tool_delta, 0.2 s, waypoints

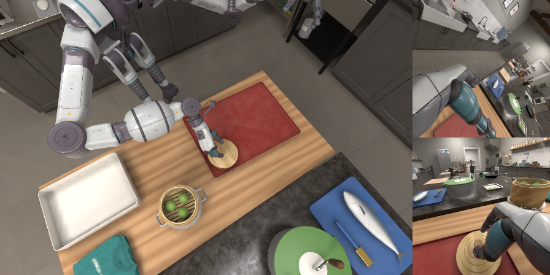R 68 901 317, 57 82 -5, -3 -4 -100, 25, tips 22 26 153, 22 90 155, 9 54 93. L 380 566 761, -28 32 -91, -94 -29 19, 119, tips 21 14 152, 30 -130 154, 6 -130 154. Base. Camera 996, 0 92 38, 100 0 0

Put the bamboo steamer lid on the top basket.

R495499514500500500499t500500500i500500500m500500500 L500500500t500500500 B500500500
